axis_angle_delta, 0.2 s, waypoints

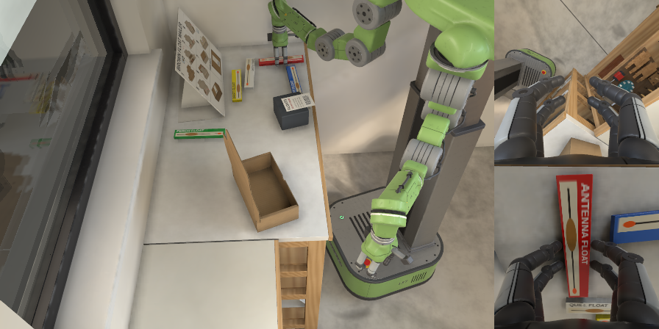R 249 -654 15, 0 1 -100, 27 96 1, 43, tips 18 -30 147, 18 30 147, -18 30 147, -18 -30 147. L 361 440 124, 0 0 -100, 91 42 0, 37, tips 18 26 147, 18 -26 147, -18 -26 147, -18 26 147. Base. Camera 787 946 1302, -13 -63 -76, -95 29 -8

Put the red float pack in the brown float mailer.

right position: 0.0 0.0 -0.1; rotation: 0.92 0.39 0.08 0.1; gripper: 3.4; thumb: 0.0 0.5 0.0; index: 0.0 -0.5 0.0; middle: 0.0 -0.5 0.0; ring: 0.0 0.5 0.0
left position: 0.0 0.0 0.0; gripper: 3.7; thumb: 0.0 0.0 0.0; index: 0.0 0.0 0.0; middle: 0.0 0.0 0.0; ring: 0.0 0.0 0.0
base: 0.0 0.0 0.0
